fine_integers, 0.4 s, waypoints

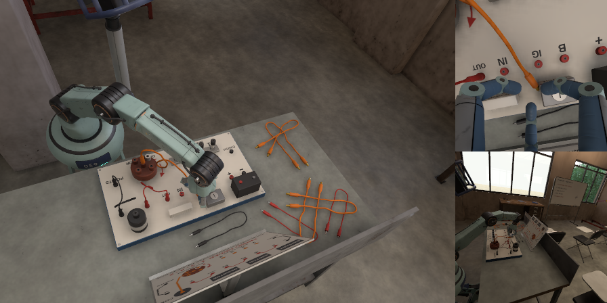R 473 327 88, -27 4 -96, 66 74 -15, 33, tips 0 -25 133, 21 12 132, -22 12 132. Base. Camera 979 92 1047, -52 33 -79, 43 90 10
47286,32685,8793,-10463,-26734,832,3343,0,-2476,13271,2098,1247,13229,-2163,1250,13242,0,0,0

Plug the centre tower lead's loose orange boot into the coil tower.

45824,32156,4047,-10474,-26837,600,3339,0,-2323,13271,1950,1152,13226,-2015,1156,13238,-2,-1,0
